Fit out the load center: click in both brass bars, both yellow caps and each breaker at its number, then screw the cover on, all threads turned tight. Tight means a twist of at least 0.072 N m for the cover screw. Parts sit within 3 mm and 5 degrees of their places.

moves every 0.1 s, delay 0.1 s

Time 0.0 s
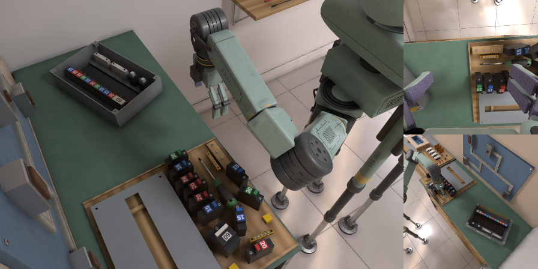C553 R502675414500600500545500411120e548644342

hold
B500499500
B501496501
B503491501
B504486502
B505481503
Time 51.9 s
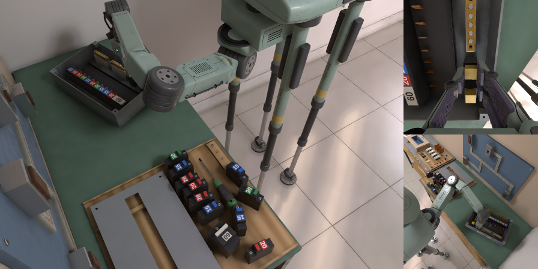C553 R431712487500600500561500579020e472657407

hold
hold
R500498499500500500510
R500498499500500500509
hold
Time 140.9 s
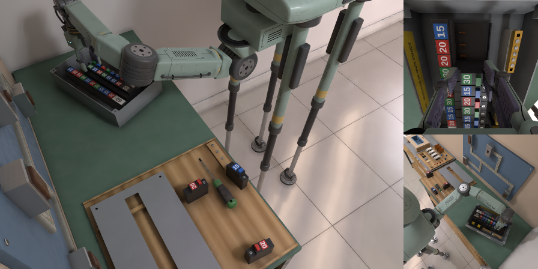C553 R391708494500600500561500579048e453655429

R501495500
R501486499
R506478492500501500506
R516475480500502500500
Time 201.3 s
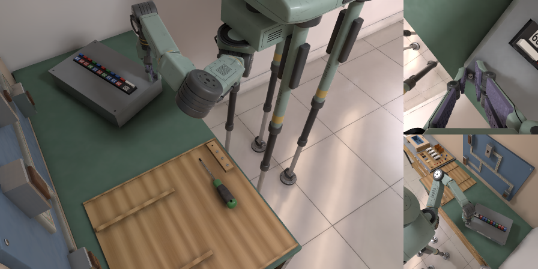C553 R454707476500600500400500501013e496650396

hold
hold
hold
hold
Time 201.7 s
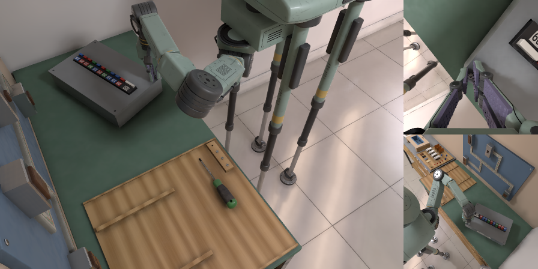C553 R454707476500600500400500501008e496650396

hold
hold
hold
hold
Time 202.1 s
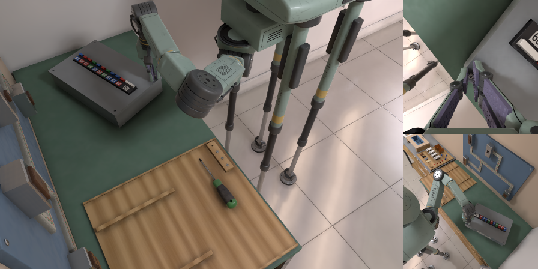C553 R454707476500600500400500501008e496650396

hold
R500501500
R500502500500502500500
R499502500500514500500
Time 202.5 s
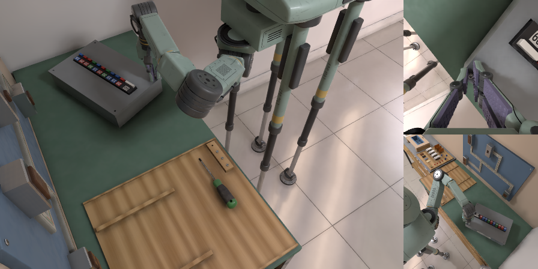C553 R454707476500600500400500501008e496650396

R499502501500529500500e487520496
R498502501500544500500
R498502502500555500500
R498502502500558500500e482526500
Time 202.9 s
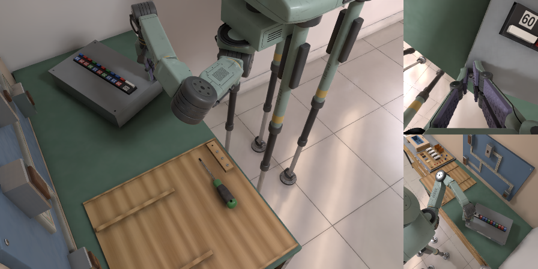C553 R454707476500600500407500537008e491656395

R498502503500560500500e487517501
R499502503500561500500e493507502
R500502503500561500500e495503502
R501502503500561500500e496502502
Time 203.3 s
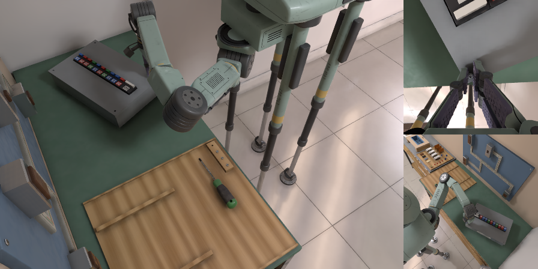C553 R453707477500600500474500596008e486663395

R501502503500561500500e498497503
R502502503500561499500e496502502
R503502502500561499500e497502501
R503501502500561500500e499499501
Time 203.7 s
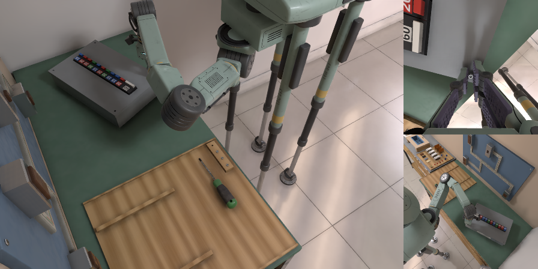C553 R453707479500600500555500583008e484663396

R503501501500560500500e500500500
R504501500500560500500e500502500
R504501499499561500500e502498500
R503501499499560500500e502498499
